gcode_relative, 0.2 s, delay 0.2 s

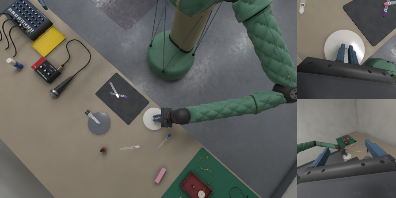R 675 -128 538, 23 97 -7, 97 -23 -3, 110. L 680 408 32, 45 -44 -77, -70 -72 0, 12. Camera 773 435 1071, -14 -13 -98, -72 69 1

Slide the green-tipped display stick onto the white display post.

T2 G91 G1 X0.3 Y0.2 Z-0.9 A0.0 B0.0 C0.0 S0.1
